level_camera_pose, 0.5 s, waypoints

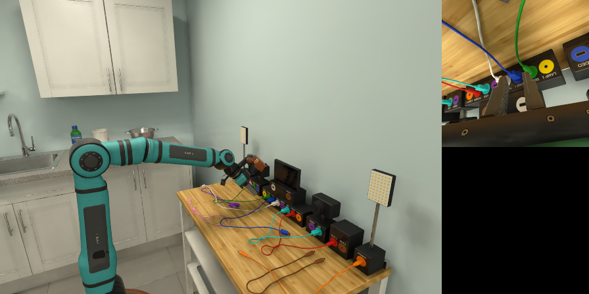R 146 535 1084, 65 76 4, -6 0 100, 23. Camera 1482, -1 27 96, 100 3 0
R536634521565576504494500600023

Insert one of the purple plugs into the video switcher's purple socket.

R513641527563568461553500585023
